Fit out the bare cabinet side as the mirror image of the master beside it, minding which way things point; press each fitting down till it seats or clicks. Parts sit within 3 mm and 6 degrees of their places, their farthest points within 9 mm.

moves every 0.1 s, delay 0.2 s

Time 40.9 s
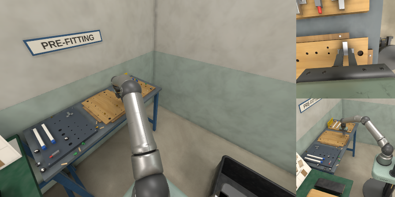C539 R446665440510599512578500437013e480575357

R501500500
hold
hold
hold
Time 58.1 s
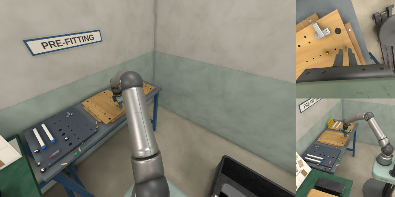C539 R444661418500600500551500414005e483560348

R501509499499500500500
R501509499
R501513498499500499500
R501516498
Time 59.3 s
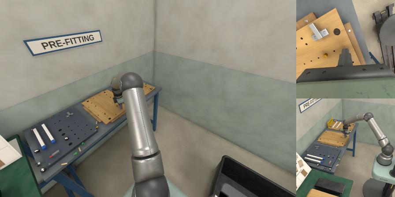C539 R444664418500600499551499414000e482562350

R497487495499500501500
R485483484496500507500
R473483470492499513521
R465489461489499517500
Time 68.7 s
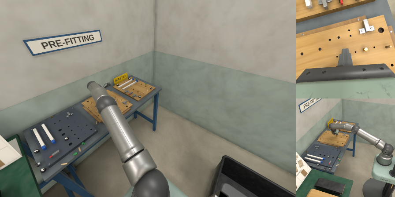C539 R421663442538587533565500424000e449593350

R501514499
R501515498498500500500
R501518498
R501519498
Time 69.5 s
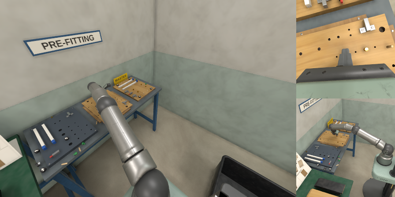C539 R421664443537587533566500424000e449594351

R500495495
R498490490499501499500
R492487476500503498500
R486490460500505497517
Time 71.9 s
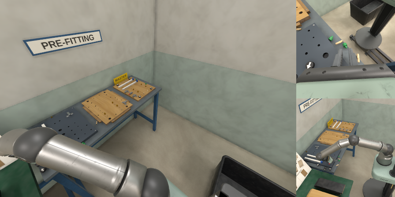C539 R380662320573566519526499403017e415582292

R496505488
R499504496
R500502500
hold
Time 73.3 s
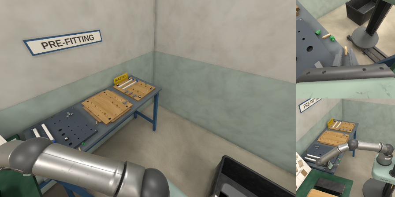C539 R379669314575564517523500403017e413587289

R501502500
hold
R500500500500500500483
hold
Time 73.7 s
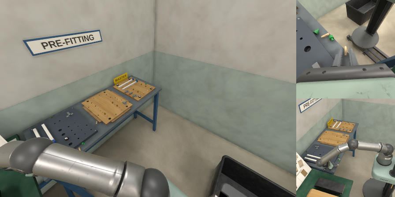C539 R380670314575564517523500403017e413587289

hold
hold
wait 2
R501494502
R503488505500500502500
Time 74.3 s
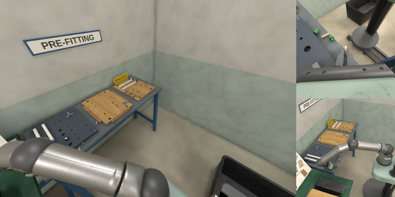C539 R380670314575564517523500403006e413587289

R510483517499500509500
R518482531497500515500
R524484540496501519500
R526489544496501521500
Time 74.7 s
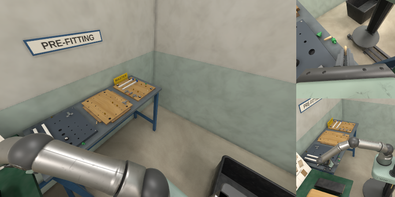C539 R383665319569571517523501403006e420573293

R527491546496500522500
R527493546495500522500
R527495546495500522500
R527496546495500522500
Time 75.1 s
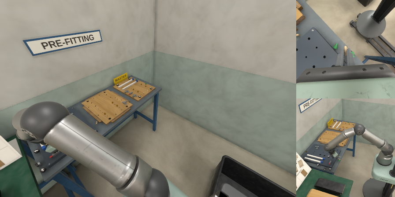C539 R395660339543590511522501403006e439552304

R527497546496501522500
R527497546496501522500
R528498547495500522500
R528499547495500523500
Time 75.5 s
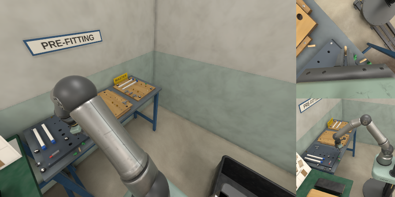C539 R405659356515599505521502402006e454544312

R527499547495501523500
R528499546495500522500
R528501547495500522500
R528502547495500522500
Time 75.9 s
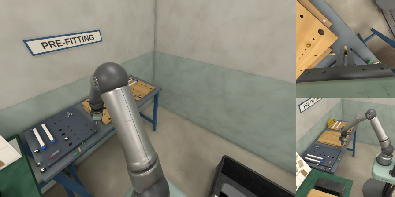C539 R419658379477597497520501402006e480543331

R527503545495500522500
R525503541495501520500
R519505531497501515500
R512506520498500509500
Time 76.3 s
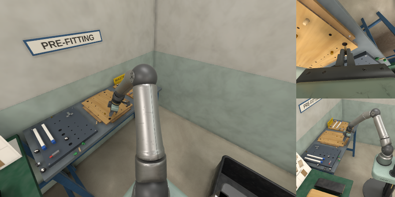C539 R431659399447584490519500402006e504555347

R506506509499500504500
R502504503500500502500
R500502500
hold
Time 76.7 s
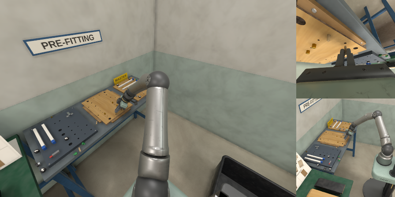C539 R436661406437577488519500402006e510562352

hold
hold
R500503499
R500505499499500500500
R500505500
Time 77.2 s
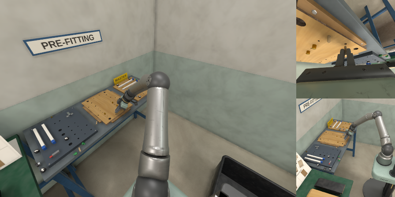C539 R436661407437577488519500402006e510562352

R500503500
R500503500
R500503500
R500503500
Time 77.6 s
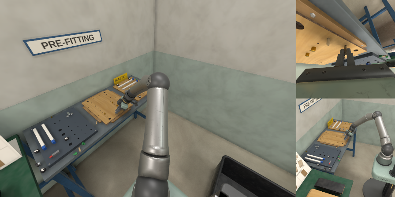C539 R436663406437576487519499402006e510563353

R500503499
hold
hold
R500506499499500499500
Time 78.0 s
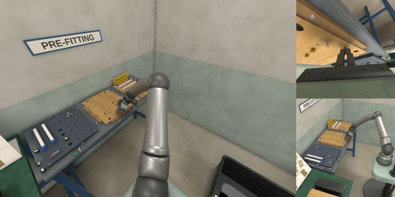C539 R436664406437576487519500402006e511564353

R500510499
R501512499
R501513499
R501512499
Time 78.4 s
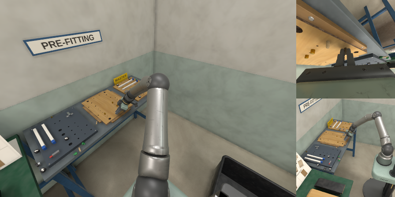C539 R435665406437576487519499402006e511565354

hold
R501510499500500497500
hold
R501509499
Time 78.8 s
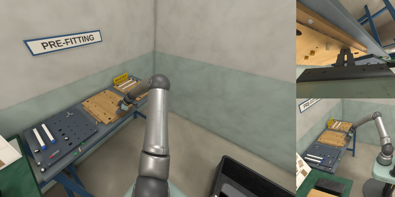C539 R435667407436575487519499402006e511566355

R501505499500500498500
R500502500500500499500
R500500500
R500500500500500499510
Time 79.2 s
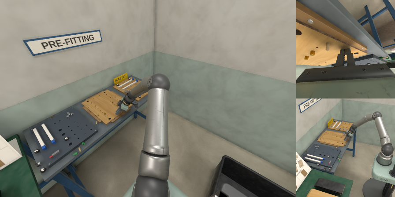C539 R435666406436576487519499402006e511565354

R500500500501500500508
hold
R500500500500500500500
hold
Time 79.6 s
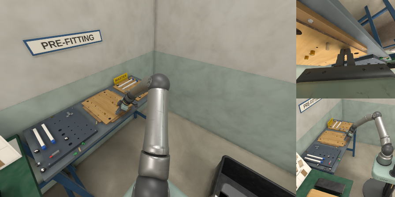C539 R435666406436576488519500402006e511565354

hold
hold
hold
R500498500500500500511
R500488500
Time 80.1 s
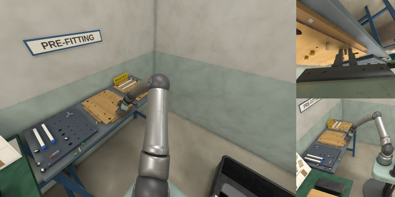C539 R435666406436576488519500402014e511565354

R499479498
R493480486500497499500
R485487473500495499500
R477493460501493499500
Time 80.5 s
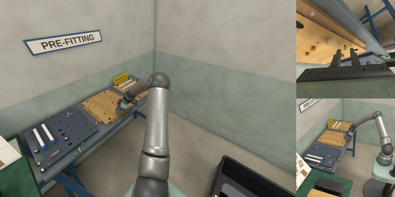C539 R435662406436576488519500402025e511562352

R473497452501491498500
R471500449501491498500
R472501449500491499500
R473502449500491499500
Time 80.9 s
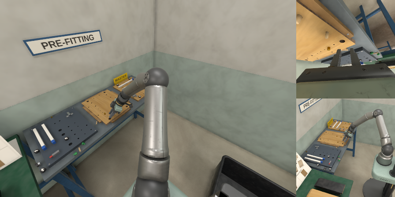C539 R425658387440578481531500405025e505553345

R472502449501491499500
R471503448500490499500
R472503449500490499500
R472504449500491499500
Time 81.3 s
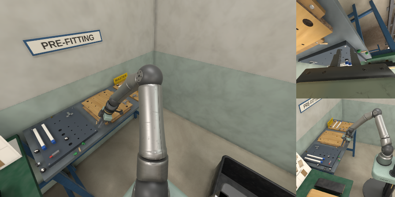C539 R414658367444579475542501409025e500550343

R473505450500491499500
R474506453500491499500
R476507457500492500500
R483508468500494500500
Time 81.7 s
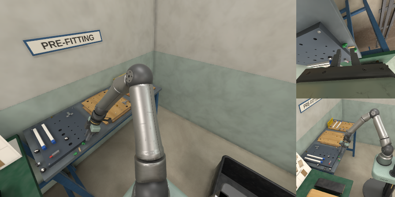C539 R401660345449580467554500416025e490549341

R490508480
R495506491500499500500
R498504497500499500500
hold
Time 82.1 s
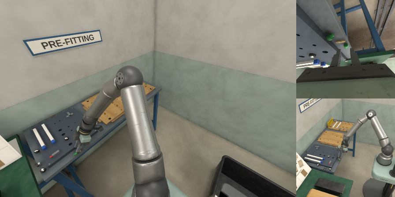C539 R393664330453580463562500421025e482551341

hold
hold
R499505500
R498509499
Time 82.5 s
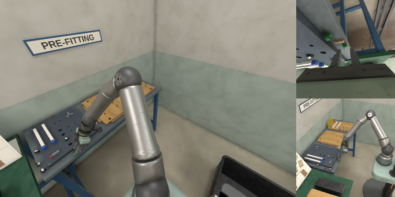C539 R393665329453580463562500422025e481552341

R497511498500501500500
R497510498
R498508498
R498506499
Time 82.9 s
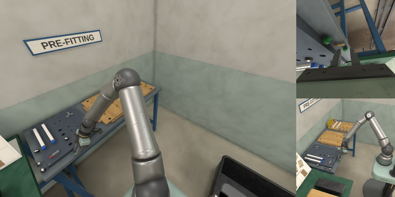C539 R392668329453580463562500421025e480554343

R499504500
R499502500
R500501500
R500501500500500500475
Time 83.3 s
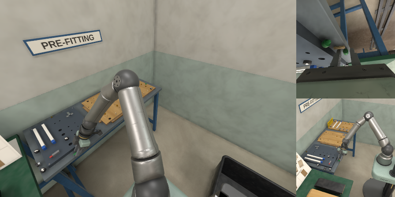C539 R391671329453580463561500421025e479556344

R500500500
hold
hold
hold
